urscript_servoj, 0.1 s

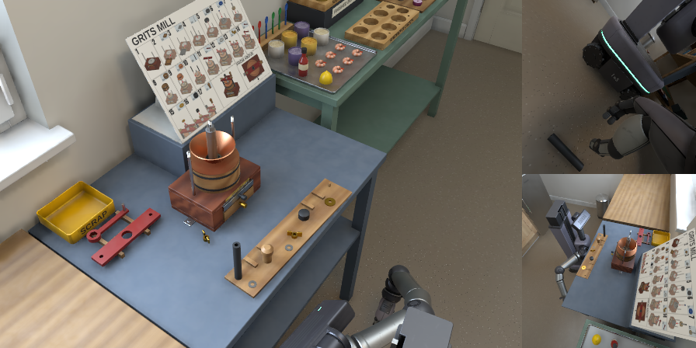R joints 79 133 61 77 -52 -88 -152, -15 -520 180, -1 -1 -100, 12 99 -1, 36, tips 13 15 105, 20 63 105, 5 64 105, -8 34 55. Torso joints 120. Base. Camera -55 506 1795, 32 -65 -69, -90 -44 -1
servoj([1.3752, 2.3134, 1.0659, 1.3417, -0.9158, -1.5362, -2.6554])
rq_move(141)
set_thumb([0.013, 0.015, 0.105])
set_index([0.020, 0.063, 0.105])
set_middle([0.005, 0.064, 0.105])
set_ring([-0.008, 0.034, 0.055])
set_torso([0.120])
set_base([0.000, 0.000, 0.0000])

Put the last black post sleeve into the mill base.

servoj([1.3863, 2.3089, 1.0556, 1.3364, -0.9190, -1.5331, -2.6558])
set_torso([0.093])
